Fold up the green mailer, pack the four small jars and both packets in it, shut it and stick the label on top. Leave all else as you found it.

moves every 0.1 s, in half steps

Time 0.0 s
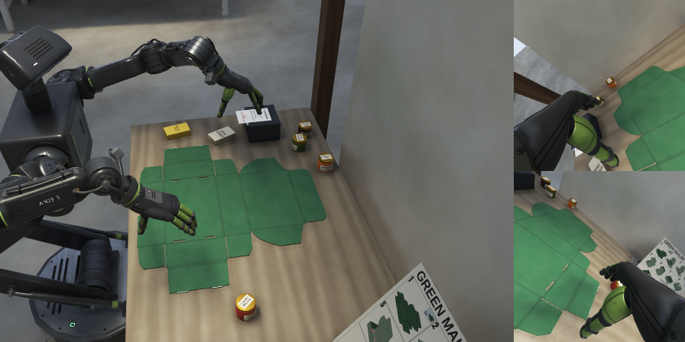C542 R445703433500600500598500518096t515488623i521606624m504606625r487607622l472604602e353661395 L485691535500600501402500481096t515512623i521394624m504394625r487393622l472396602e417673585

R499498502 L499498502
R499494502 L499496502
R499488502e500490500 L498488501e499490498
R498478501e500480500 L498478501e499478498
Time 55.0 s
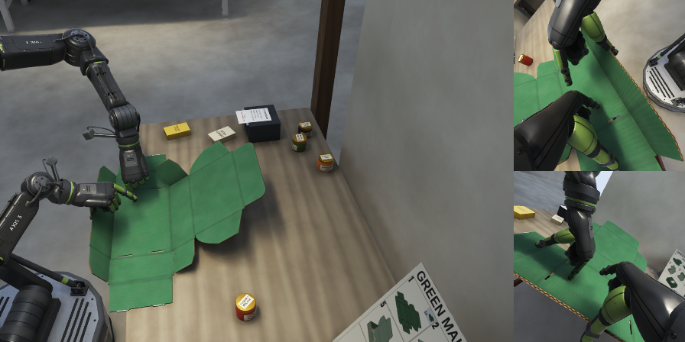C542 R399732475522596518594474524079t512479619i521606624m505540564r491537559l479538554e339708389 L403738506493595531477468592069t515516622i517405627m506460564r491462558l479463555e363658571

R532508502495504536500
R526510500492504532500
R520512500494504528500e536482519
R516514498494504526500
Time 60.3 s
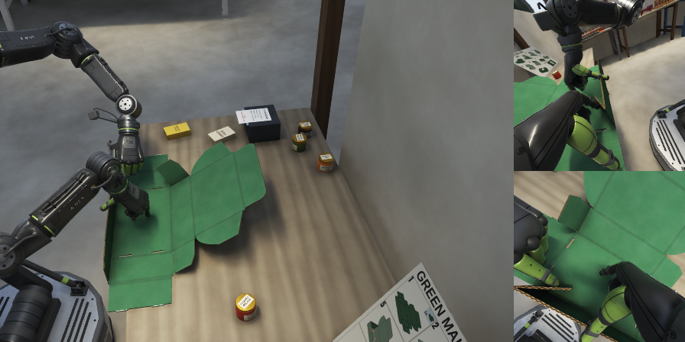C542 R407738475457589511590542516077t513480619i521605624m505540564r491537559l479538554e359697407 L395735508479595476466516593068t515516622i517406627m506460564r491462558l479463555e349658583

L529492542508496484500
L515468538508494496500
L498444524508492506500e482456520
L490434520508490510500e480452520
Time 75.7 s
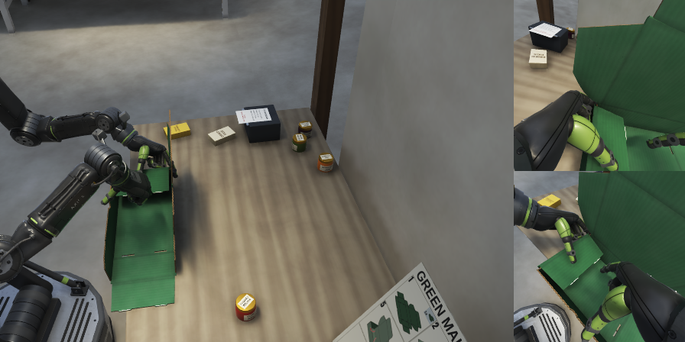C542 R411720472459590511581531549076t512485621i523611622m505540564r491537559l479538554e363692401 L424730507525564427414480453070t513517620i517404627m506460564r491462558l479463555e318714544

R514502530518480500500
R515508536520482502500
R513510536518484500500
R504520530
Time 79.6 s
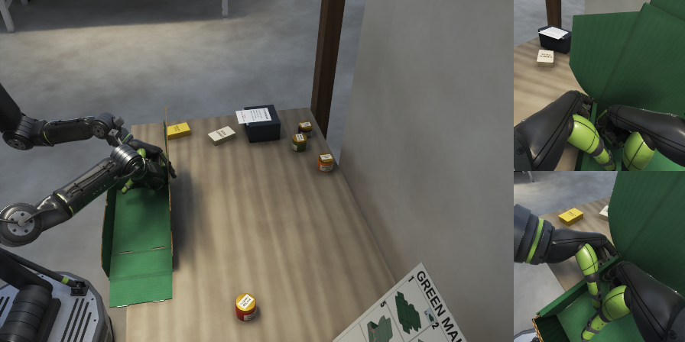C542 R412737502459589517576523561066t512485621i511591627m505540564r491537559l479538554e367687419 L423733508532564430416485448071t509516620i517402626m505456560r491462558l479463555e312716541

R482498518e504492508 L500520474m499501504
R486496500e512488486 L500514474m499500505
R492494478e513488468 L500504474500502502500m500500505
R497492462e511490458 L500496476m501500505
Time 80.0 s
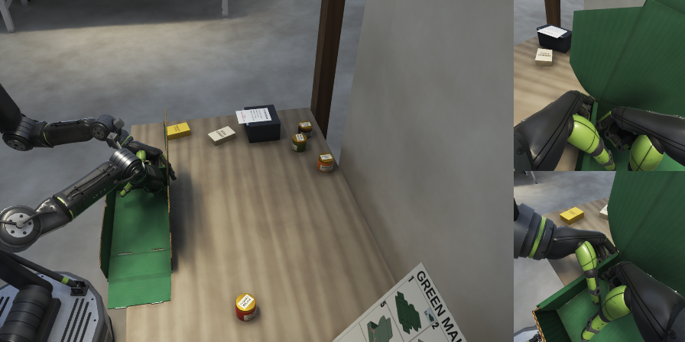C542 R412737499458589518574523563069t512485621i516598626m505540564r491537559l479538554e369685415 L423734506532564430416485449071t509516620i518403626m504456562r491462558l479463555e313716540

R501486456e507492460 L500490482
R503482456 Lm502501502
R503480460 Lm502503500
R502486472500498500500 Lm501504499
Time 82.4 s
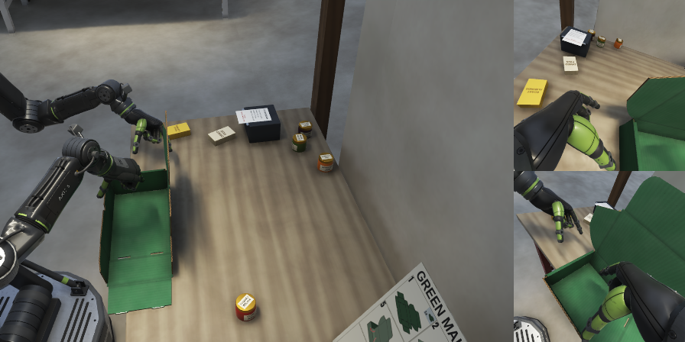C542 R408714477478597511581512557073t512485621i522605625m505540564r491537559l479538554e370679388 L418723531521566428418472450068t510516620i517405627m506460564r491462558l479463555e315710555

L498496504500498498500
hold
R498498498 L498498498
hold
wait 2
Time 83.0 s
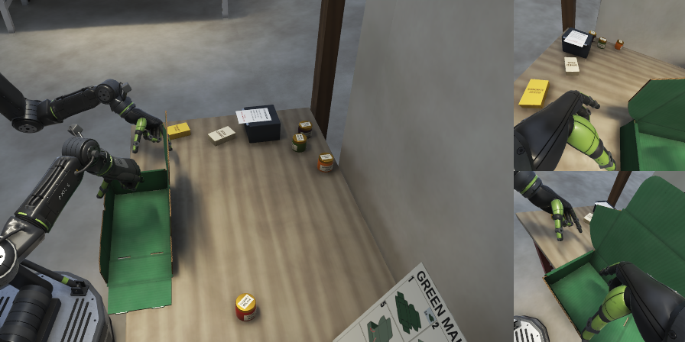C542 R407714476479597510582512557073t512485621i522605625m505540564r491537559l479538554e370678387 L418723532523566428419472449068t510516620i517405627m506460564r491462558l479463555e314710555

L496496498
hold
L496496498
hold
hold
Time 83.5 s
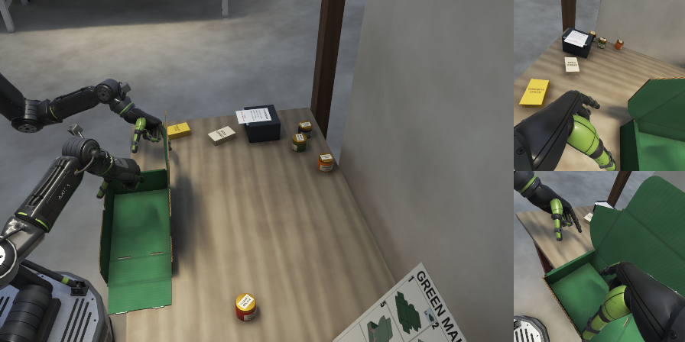C542 R407714476479597510582512557073t512485621i522605625m505540564r491537559l479538554e370678387 L417723532523566428419472449068t510516620i517405627m506460564r491462558l479463555e314710555

Lt504498502i503494499
Lt498500500i504492498
Lt499500500i503492498
Lt501501500i501494498
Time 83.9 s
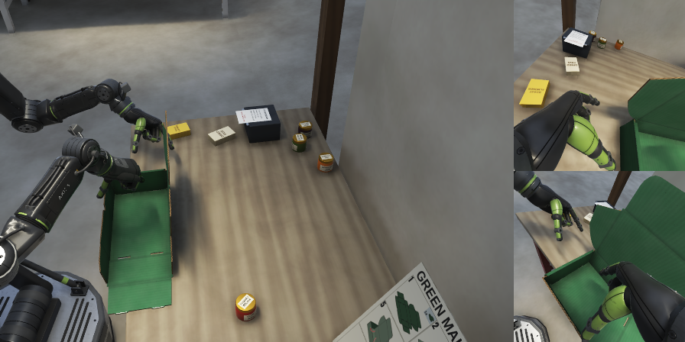C542 R408714476479597510582512557073t512485621i522605625m505540564r491537559l479538554e370678387 L417723532523566428419472449072t509515621i521397625m506460564r491462558l479463555e314710555

Lt502501500i500498499
Lt502500501i500499500
Lt502500500i500501500
Lt503500500
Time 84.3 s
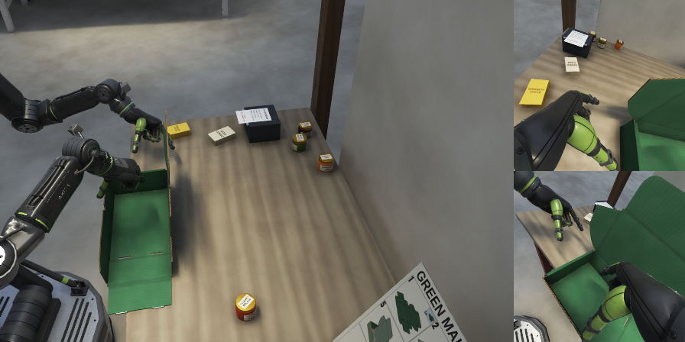C542 R407714476479597510582512557073t512485621i522605625m505540564r491537559l479538554e370678387 L418723532523566428419472449074t513516621i521396625m506460564r491462558l479463555e314710555

Lt503500500i500500501
Li500502501
Li500501500
Li500498499
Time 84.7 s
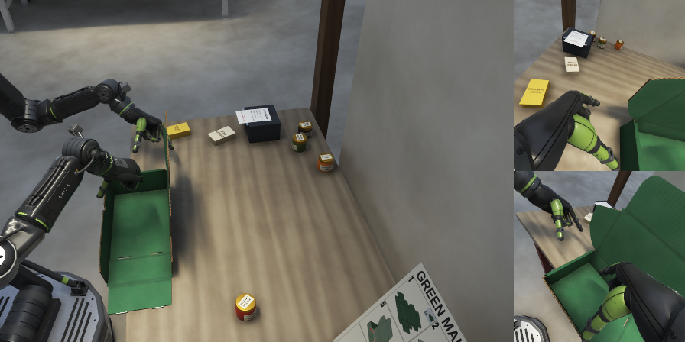C542 R407714476479597510582512557073t512485621i522605625m505540564r491537559l479538554e370678387 L418723532523566428419472449071t515516621i521400626m506460564r491462558l479463555e314710555

Rt504486495i499501500
Rt503493498 Li500495498
Rt502501501
hold
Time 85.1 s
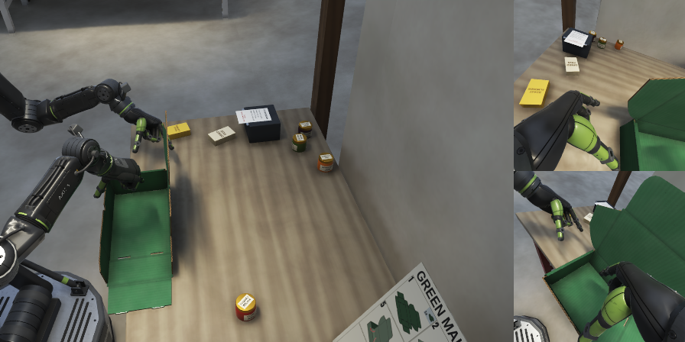C542 R407714476479597510582512557077t515480620i521604625m505540564r491537559l479538554e370678387 L418723532523566428419472449072t515516621i521399626m506460564r491462558l479463555e314710555

hold
hold
hold
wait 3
R494496472500494496500 L482486480512512500500
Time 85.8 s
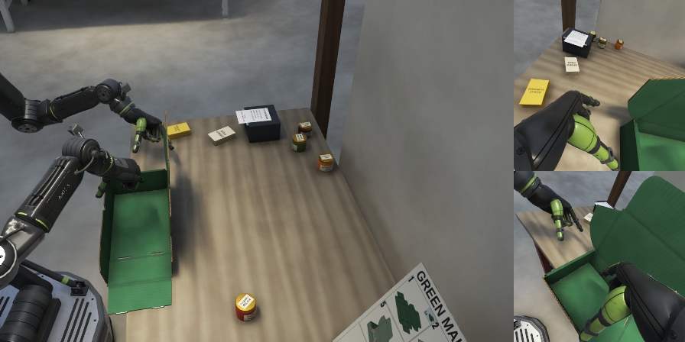C542 R407714476479597510581512557074t515483621i521604625m505540564r491537559l479538554e370678387 L417723531522567429418473450072t515516621i521399626m506460564r491462558l479463555e314710555

R491494444500488494500 L463474463524522502500
R489494432500484494500 L455470455530524502500
R489496432500484494500 L457470453530524502500
R491496436500484492500 L459470455528526502500
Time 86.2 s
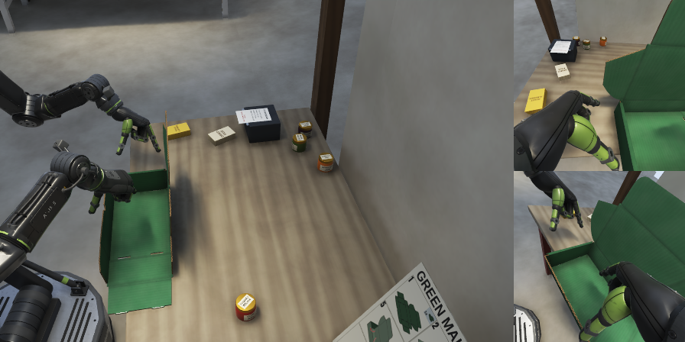C542 R406713463483598508576508565074t515483621i521604625m505540564r491537559l479538554e365676375 L409718523511579440411481459072t515516621i521399626m506460564r491462558l479463555e314708559

R491496436500484492500 L459470457528526502500
R491496436500484494500 L457472455528526502500
R491496436500486494500 L457472455526524502500
R489496436500486494500 L457472455526524502500
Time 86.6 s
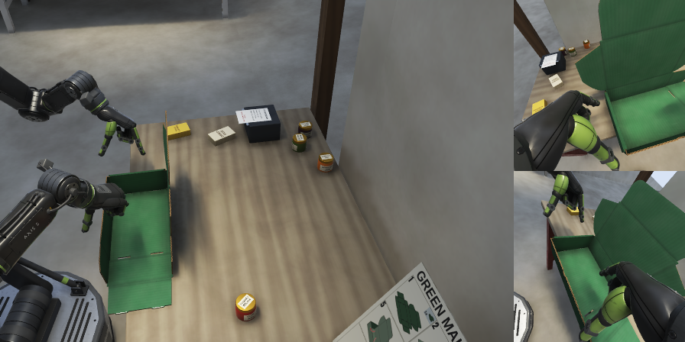C542 R404713449487599506568504573074t515483621i521604625m505540564r491537559l479538554e358674363 L399713514500590457405487473072t515516621i521399626m506460564r491462558l479463555e319705562

R489496436500484494500 L455472455528526502500
R491496436500484494500 L457472455528526502500
R489496436500484492500 L463476451526524504500
R473508436500486486500 L491498432514512514500
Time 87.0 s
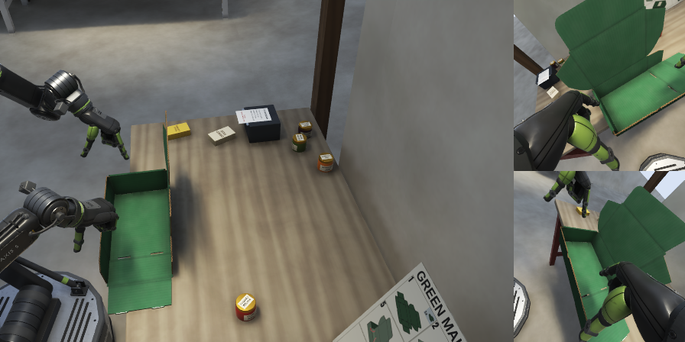C542 R402712433494600505558500582074t515483621i521604625m505540564r491537559l479538554e349670352 L390707503491597479401489490072t515516621i521399626m506460564r491462558l479463555e330703561

R455522435500486482500 L521522414504500526500e593496437
R449526433500486480500 L537532403498496532500e601478444
R449526435500486478500 L539532405498494532500e593466451
R451524441502488480500 L535530413498494528500e581460455
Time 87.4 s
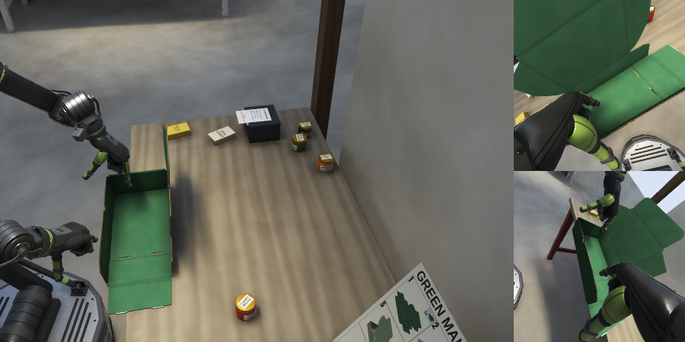C542 R392718419510599504548492587074t515483621i521604625m505540564r491537559l479538554e332665339 L397715483470593479407466486072t515516621i521399626m506460564r491462558l479463555e350699548

R457520449500490482500 L529526428498494524500e565460461
R469514466500492488500 L519518452496496516500e542476469
R484506484500496494500 L510510474496496510500e518492480
R492502494 L502504490498498504500
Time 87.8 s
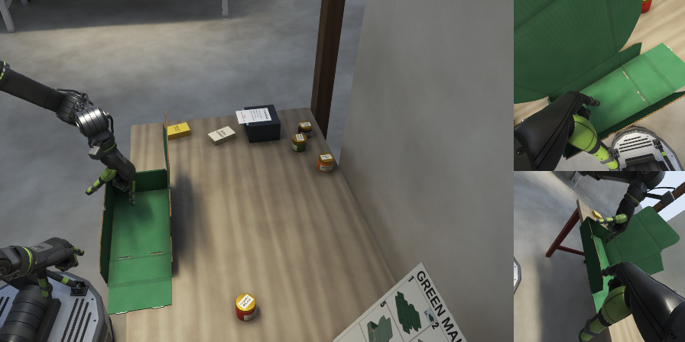C542 R387721412517598505543488589074t515483621i521604625m505540564r491537559l479538554e321659334 L400718474460589477412456484072t515516621i521399626m506460564r491462558l479463555e360693541

hold
R498498502
hold
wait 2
L500498506
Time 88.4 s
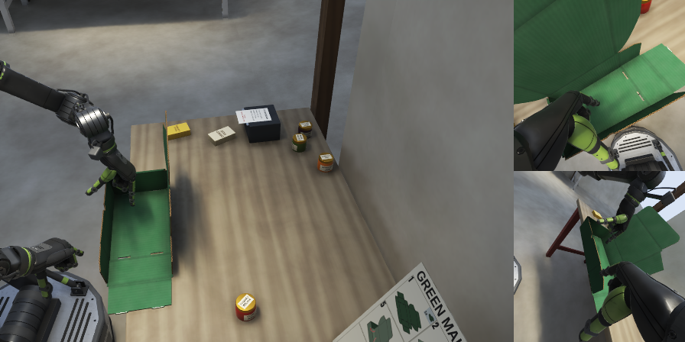C542 R387721412517598505543488589074t515483621i521604625m505540564r491537559l479538554e320658334 L401718473460589477412456484072t515516621i521399626m506460564r491462558l479463555e360693541

R498498504 L500500506
hold
hold
hold
R508524500500498500500 L500526502
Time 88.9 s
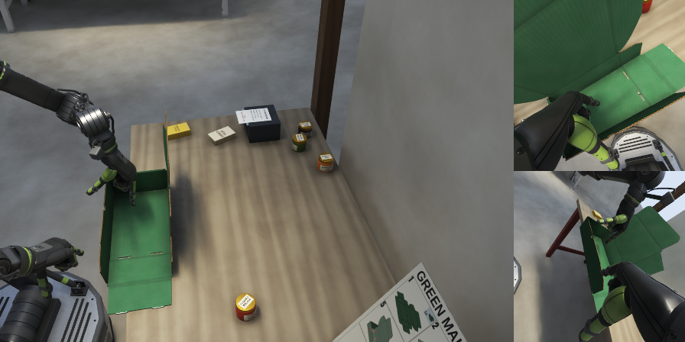C542 R387721412517598505543488589074t515483621i521604625m505540564r491537559l479538554e321659334 L401719474460589477412456484072t515516621i521399626m506460564r491462558l479463555e360693541

R516550498 L502556500
R518562498 L502568500
R516556498498498498500 L502564500498498500500
R508534498 L502550502
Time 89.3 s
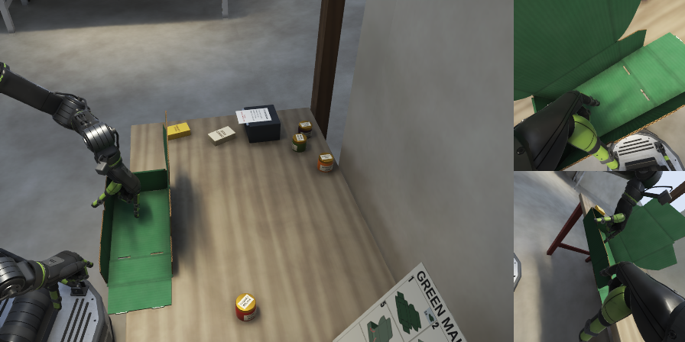C542 R391733411517598505542488590074t515483621i521604625m505540564r491537559l479538554e324665337 L402732473460588476412455484072t515516621i521399626m506460564r491462558l479463555e356697541

L504534504
L506526504
L508524504
R500498502 Li501496499
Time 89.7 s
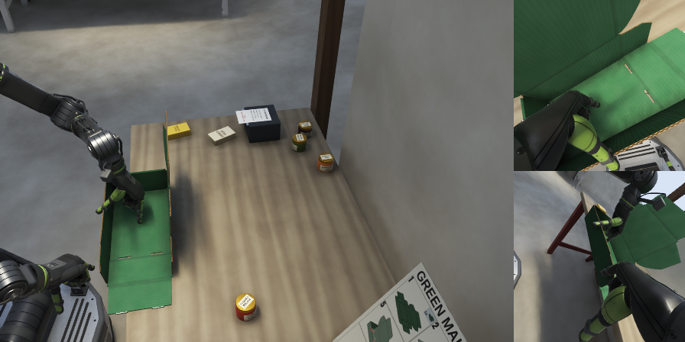C542 R390734411517598505542488590074t515483621i521604625m505540564r491537559l479538554e324666337 L404737473462589476411457484072t515519620i519403627m506460564r491462558l479463555e355698541

L498520504t501499501i503496499
Lt502498501i504496499
Lt502498501i505494498
Li505491498
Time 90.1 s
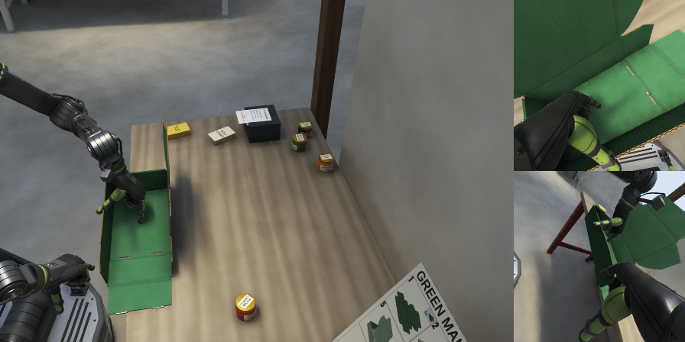C542 R391735411517598505542488590074t515483621i521604625m505540564r491537559l479538554e324666337 L404737474463590476410459483074t517521619i521406627m506460564r491462558l479463555e354698541

Lt501497502
R502500500
R504500500
L496518498500502508500t500498501i499491497
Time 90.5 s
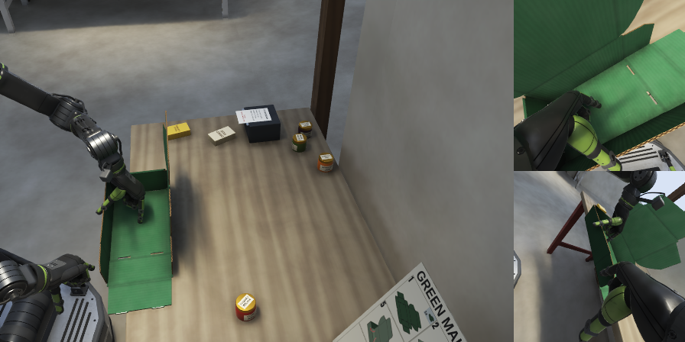C542 R391735411517598505542488590074t515483621i521604625m505540564r491537559l479538554e324666337 L404737474464590476410459483073t518520620i522405627m506460564r491462558l479463555e354699542

Lt499498501i498491497
Li497491497
Lt499498501i498491497
R518498500500502502500 Li500491498
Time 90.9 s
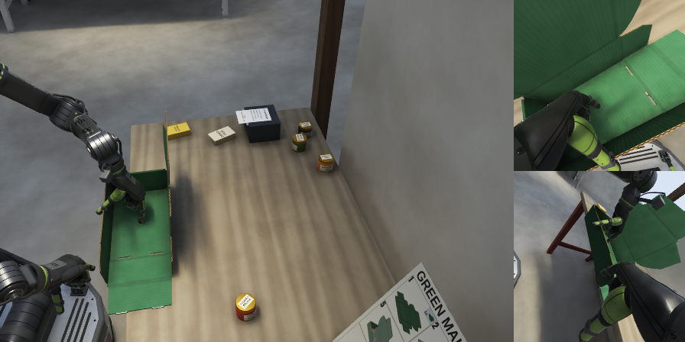C542 R391735411517598505542488590074t515483621i521604625m505540564r491537559l479538554e324666337 L404737473464590476410459484073t515520620i519405626m506460564r491462558l479463555e355699541

R548496497500502506500e534506513 Li503492498
R566494503502500510500
R566496515506498514500
R556496527508498516500i500504499 L494516502
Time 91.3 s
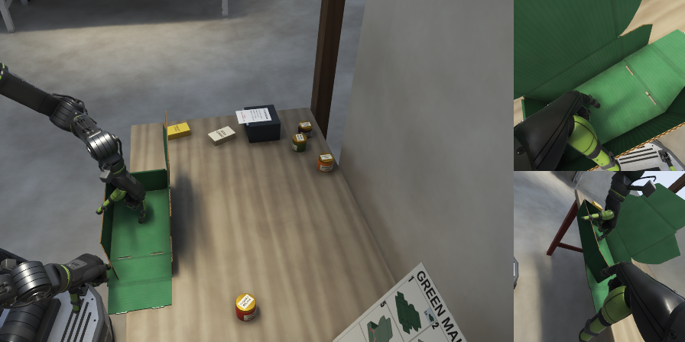C542 R402734412510599507543489590074t515483621i521604625m505540564r491537559l479538554e333669342 L404737474463590476410459483074t515521620i520405626m506460564r491462558l479463555e354698541

R549494537506498516500i500506498
R537496549506498516500i500507497
R527496562508498518500i500507497
R511498564508498518500i499505498
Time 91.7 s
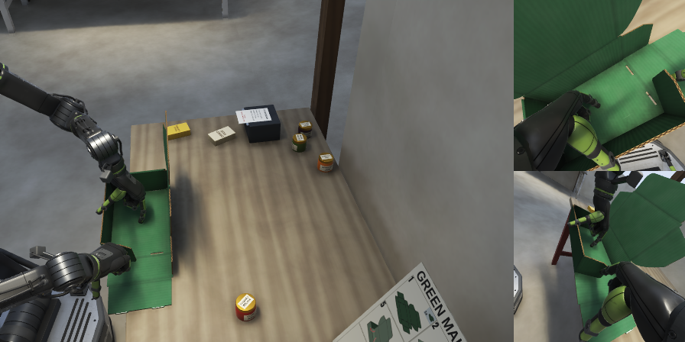C542 R410734422497599514542489590075t515483621i521607624m505540564r491537559l479538554e345675351 L404737474463590476410459483074t515521620i520405626m506460564r491462558l479463555e355698541

R495500558506498516500i499504498
R481502548506498516500i500501499
R471502542506498516500i501497501
R465502533506498516500i502495502
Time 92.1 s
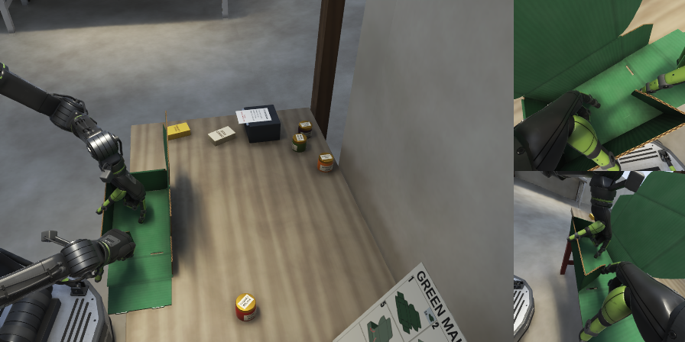C542 R407734433484597518543490590076t515483621i520609623m505540564r491537559l479538554e349678356 L404737474463590476410459483074t515521620i520405626m506460564r491462558l479463555e355698541

R462502523506498514500i503494502
R472502512506498510500i503494502
R486500506i502494502
R512498492498500496500i501494502
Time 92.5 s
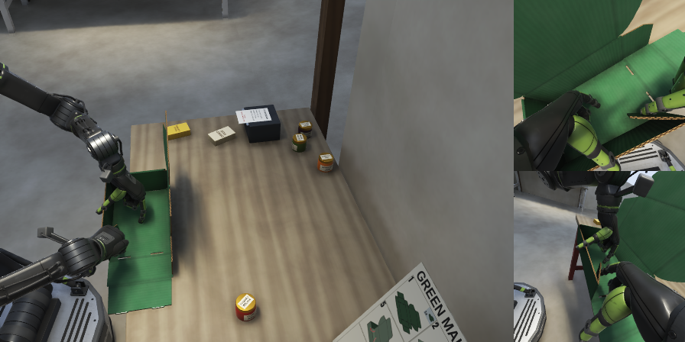C542 R401734437477595522542489590074t515483621i523603625m505540564r491537559l479538554e348679356 L404737474463590476410459483074t516521620i520405626m506460564r491462558l479463555e355698541

R540496473492502484500i499494502
R557490457492508486500i497494502e508482494
R557484447500518504500i495496501e508480492
R553480441506526516500i498506498
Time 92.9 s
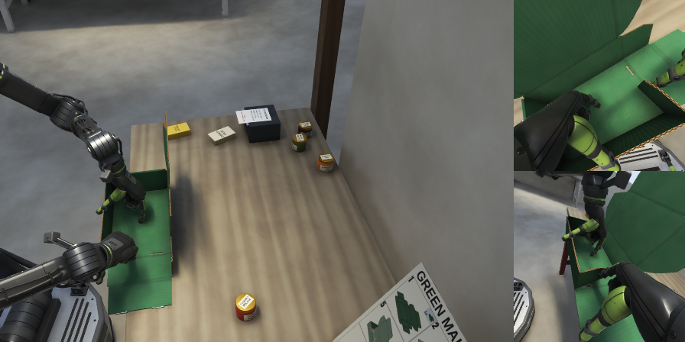C542 R411733428483596520548490587070t515483621i520596627m505540564r491537559l479538554e350676355 L404737474463590476410459483074t516521620i520405626m506460564r491462558l479463555e355699541

R553478437506528520500i501509497
R551486443506528518500
R549502457504530516500i502507498
R547512465502532514500i501506498
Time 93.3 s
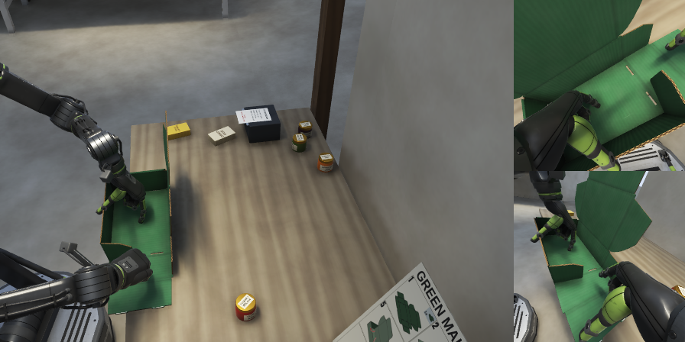C542 R422730416476592530567494574072t515483621i521601626m505540564r491537559l479538554e352675356 L404737474463590476410459483074t515521620i520405626m506460564r491462558l479463555e355699541

R548514467502530512500
R550514481502528510500
R554510507502524510500
R558506525502520508500
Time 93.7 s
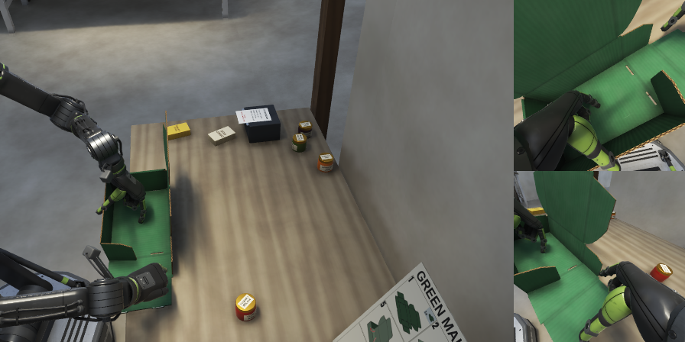C542 R431733412475590536580499560073t515483621i521603625m505540564r491537559l479538554e357676362 L404737474463590476410459483074t515521620i520405626m506460564r491462558l479463555e355699541

R558504529502518506500
R541504539500514504500
R511502556e516498522
R481498546498500498500e494496490
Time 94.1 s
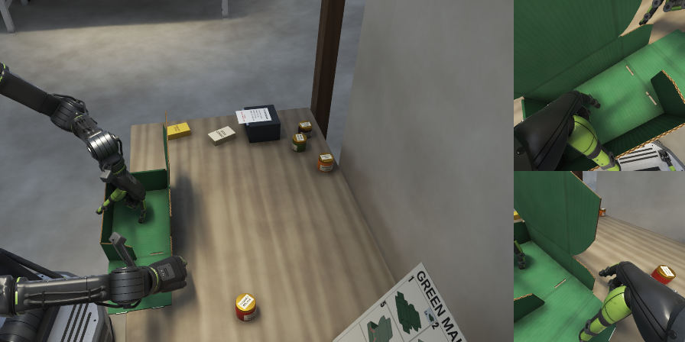C542 R441734422475588541587502550073t515483621i521603625m505540564r491537559l479538554e363676371 L404737474463590476410459483074t515521620i520405626m506460564r491462558l479463555e355699541

R456492511496496496500
R442492487490494492500
R440492491486490486500
R454494501488490488500i500504499
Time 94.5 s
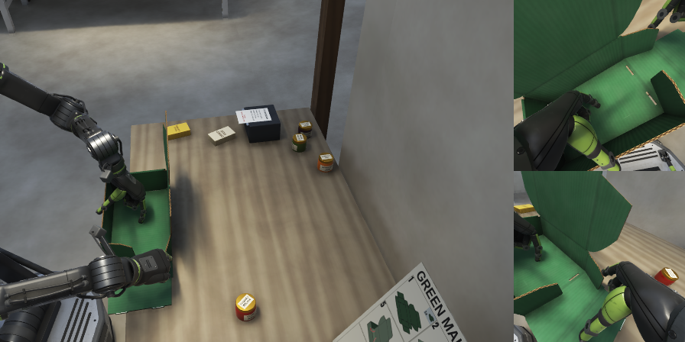C542 R431733422479592533584500554074t515483621i521604625m505540564r491537559l479538554e356674360 L404737474463590476410459483074t516521620i520405626m506460564r491462558l479463555e354698541

R478496502i500505498
R496498502i500505498
R500498502500500500500
Ri501499500
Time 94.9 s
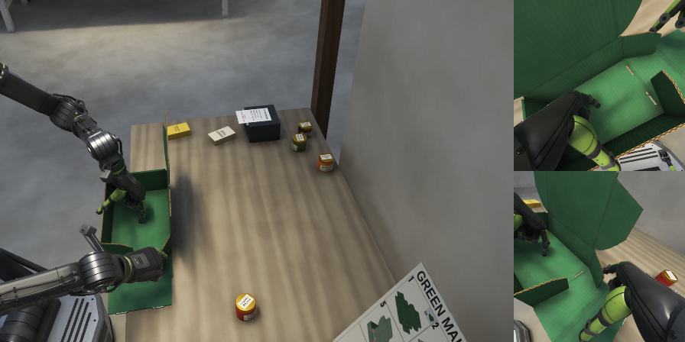C542 R428733422480593530583500556077t515483621i521610622m505540564r491537559l479538554e354673358 L404737474463590476410459483074t516521620i520405626m506460564r491462558l479463555e355698541

Ri502494502
R488498508496496496500
R468496520488492488500i502494502
R457494535482488482500i501494502
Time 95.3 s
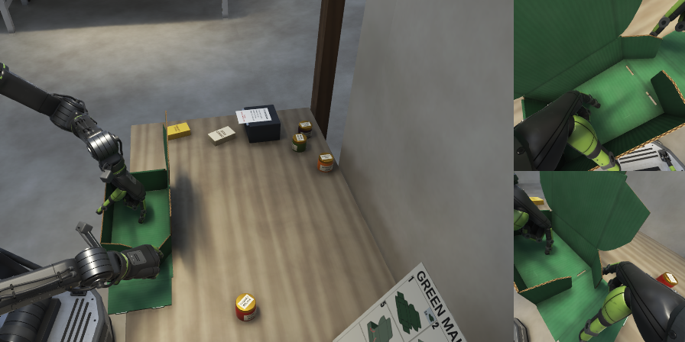C542 R425733424483595526582499558074t515483621i522605624m505540564r491537559l479538554e353672356 L404737474463590476410459483074t516521620i520405626m506460564r491462558l479463555e355698541

R459494549480488478500i500494502
R471498556480490478500i499494502
R487500558480492480500i498494502
R501500556482492480500i498496501
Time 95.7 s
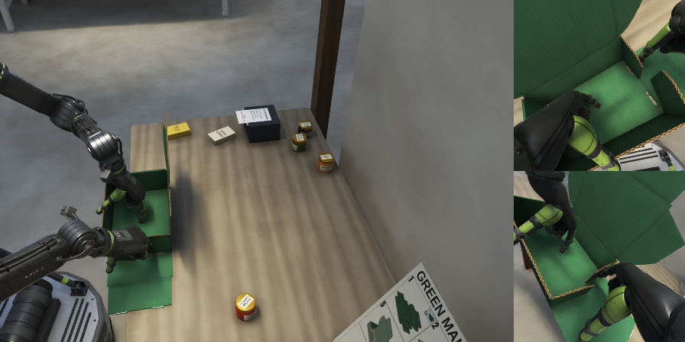C542 R420732434497599510576496564071t515483621i520597627m505540564r491537559l479538554e354673358 L404737474463590476410459483074t516521620i520405626m506460564r491462558l479463555e355698541

R513500552484492480500i499502499
R521502546484494480500i500512496e529508538
R527502538486494480500i502513496
R524500524490494486500i503512496
